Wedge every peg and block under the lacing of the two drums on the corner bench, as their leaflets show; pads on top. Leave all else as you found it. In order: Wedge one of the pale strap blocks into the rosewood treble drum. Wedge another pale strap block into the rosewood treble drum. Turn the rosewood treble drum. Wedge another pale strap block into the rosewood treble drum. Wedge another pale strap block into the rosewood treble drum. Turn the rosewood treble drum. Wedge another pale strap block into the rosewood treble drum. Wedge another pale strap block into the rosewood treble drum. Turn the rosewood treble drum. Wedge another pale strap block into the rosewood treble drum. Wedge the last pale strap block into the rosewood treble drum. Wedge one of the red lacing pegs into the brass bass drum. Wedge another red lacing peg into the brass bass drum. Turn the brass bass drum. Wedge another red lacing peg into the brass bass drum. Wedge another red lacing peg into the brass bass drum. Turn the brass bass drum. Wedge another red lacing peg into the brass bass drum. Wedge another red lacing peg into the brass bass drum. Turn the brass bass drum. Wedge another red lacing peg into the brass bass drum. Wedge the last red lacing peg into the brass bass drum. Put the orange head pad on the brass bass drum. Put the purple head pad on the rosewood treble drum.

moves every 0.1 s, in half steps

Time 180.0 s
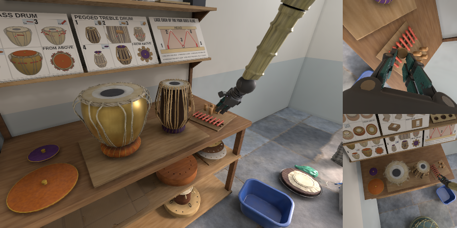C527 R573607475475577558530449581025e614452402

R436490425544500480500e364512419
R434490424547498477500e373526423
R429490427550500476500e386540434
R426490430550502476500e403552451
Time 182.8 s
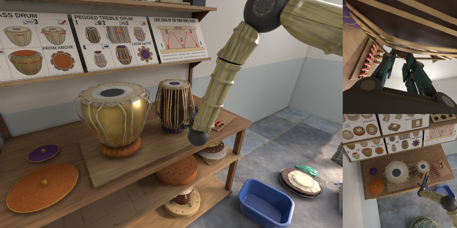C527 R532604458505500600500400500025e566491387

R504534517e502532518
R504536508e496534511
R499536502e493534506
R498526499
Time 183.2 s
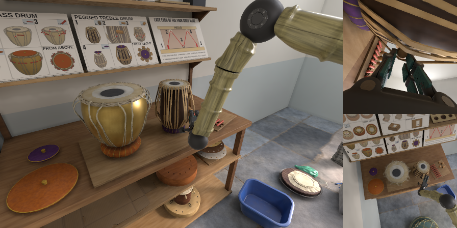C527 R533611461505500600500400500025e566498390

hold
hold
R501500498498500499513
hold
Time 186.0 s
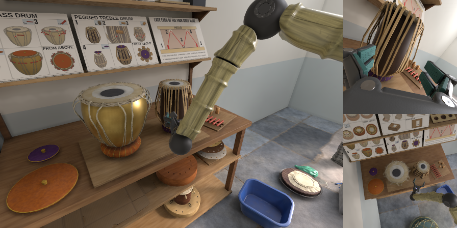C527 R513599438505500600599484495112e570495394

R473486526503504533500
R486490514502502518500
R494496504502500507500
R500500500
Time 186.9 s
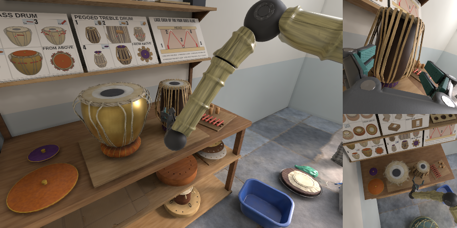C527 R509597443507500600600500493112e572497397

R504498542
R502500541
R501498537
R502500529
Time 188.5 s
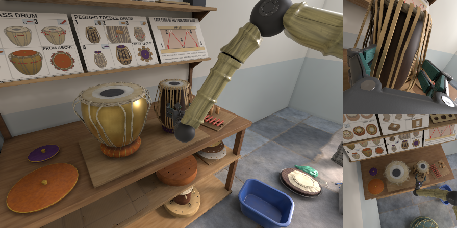C527 R512597455495500600600500505103e578493402

R527500512500462500500
R525500514500462500500
R524500515500464500500
R523500517501464498500
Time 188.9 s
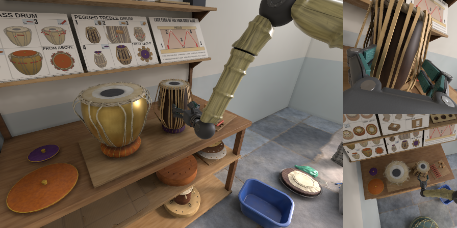C527 R518597458464500593593501536103e585486405

R523500519501462498500e540480524
R522500521501464498500
R522500521501464498500
R519500522501464498500
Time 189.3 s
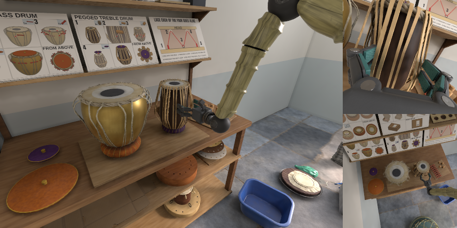C527 R523597462439500579579500561103e594482410

R517500523500464500500
R516500525500464500500
R514500526500464500500
R511500528500464500500
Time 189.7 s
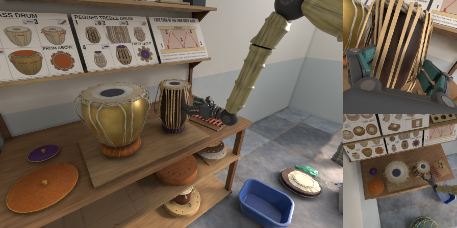C527 R526597467420500560560501580104e602481415

R509500529500464500500
R507498528502462501500
R504498529502462501500
R502500529503462499500
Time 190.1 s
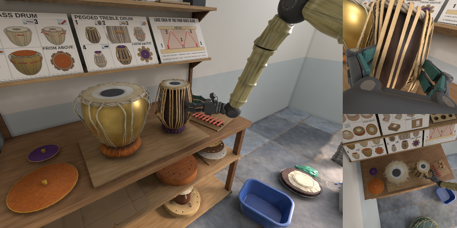C527 R528597473406500535535501594104e607484419

R500500528503464499500
R500500528503464499500
R498500527502468501500
R498500523502474501500
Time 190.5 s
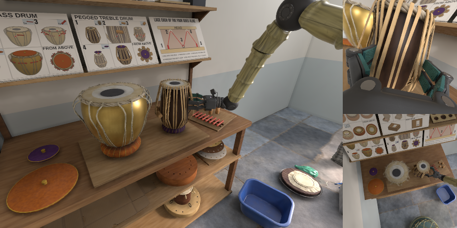C527 R528597479400500509509501600104e609490423

R498500512502484501500
hold
hold
hold
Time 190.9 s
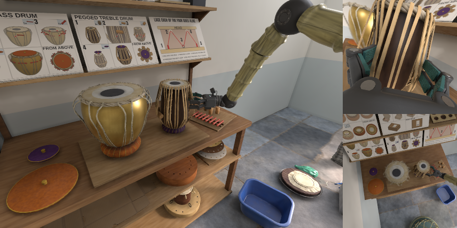C527 R528597480400500502502501600104e609493423

R498500499502500501510
hold
hold
hold
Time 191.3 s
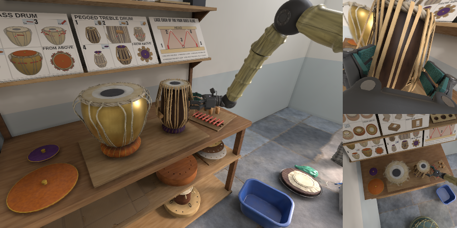C527 R527597481400500502502500600112e609493423

R513498499
R537498497
R563498498
R579498500
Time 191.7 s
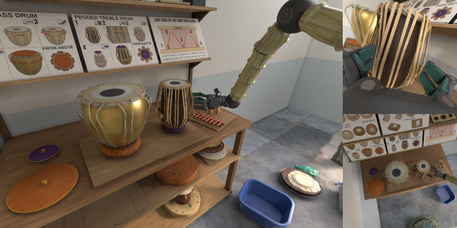C527 R535597480400500502502500600112e613491424

R581502507502496494500
R580508521504492482500
R571514539507488469500
R561520555512486457500
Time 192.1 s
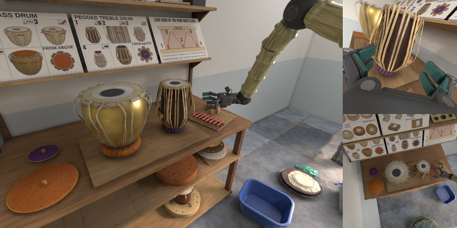C527 R551598484400509499499498600112e617488425

R555524563514484452460
R552524566512482449460
R554524567513482447460
R554524567513482447460
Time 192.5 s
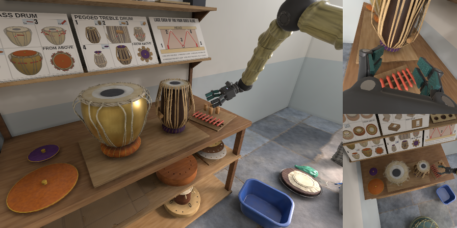C527 R565604499413548488481491598074e609491423

R553524569513484447463
R552524566515484448500
R552524566515484448500
R553524569515484448500
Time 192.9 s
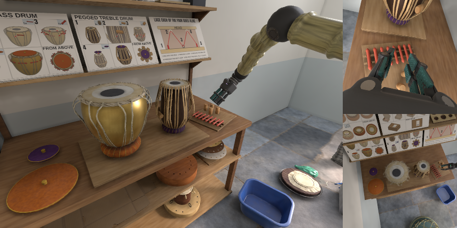C527 R577610514439578484465492593038e602501422

R554524567514484450500
R554522567514482450500
R547518558512484455500
R536514546511488464500
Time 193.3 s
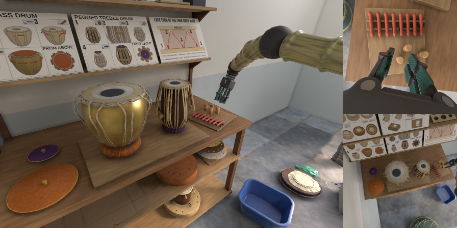C527 R588615528472595486452498588038e600516424

R519510529508494478500
R507504511
hold
R498498499503500499500
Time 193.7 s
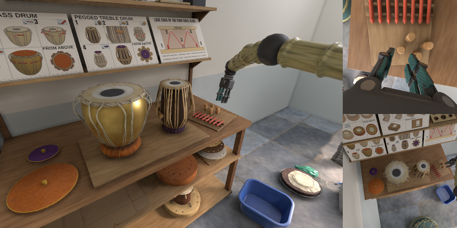C527 R591616532482598489449500586038e600521424

hold
hold
R497518497
R495536496
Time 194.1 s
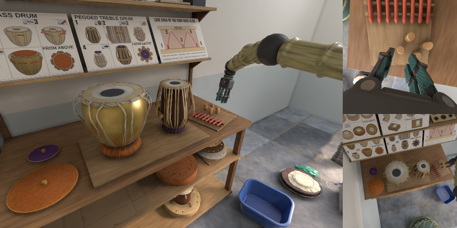C527 R591618532482598490449500586038e600521424

R494544498
R496542499
R499538497
R499530497
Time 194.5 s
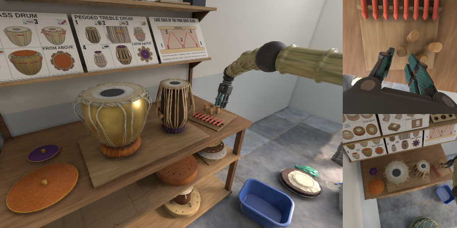C527 R590627531482598489449500586038e600528425

R501518498500500500500
R500506500
hold
hold
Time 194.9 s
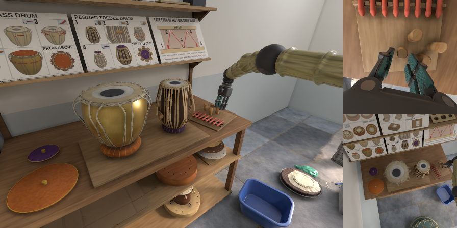C527 R590630531482598489449500586038e601530425

hold
hold
R500498500500500500476
hold
hold
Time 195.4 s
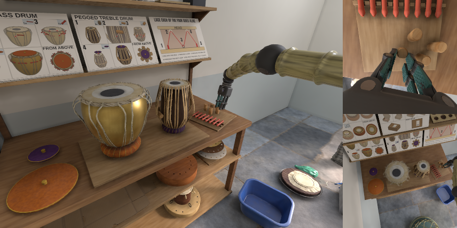C527 R590630531482598489449500586025e601530425

hold
R499484497
R499458497
R497434497501500503500
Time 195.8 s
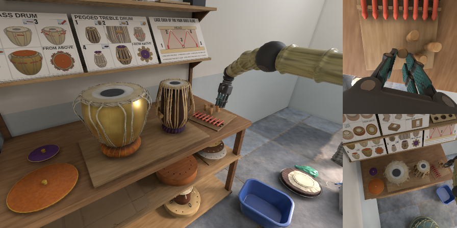C527 R590626531482598489449500586025e600527425

R496420492500498506500
R489430483500494517500e500426489
R480458469502490535500
R475480459503486548500
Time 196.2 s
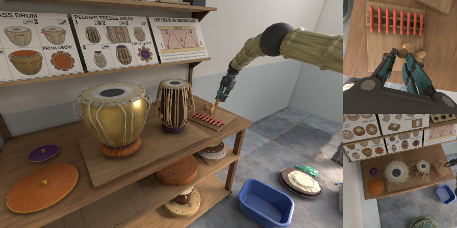C527 R587612527464593490446488583025e600512423

R472488455506486553500
R471490453508488554500
R471490451512490554500
R471490451516492555500
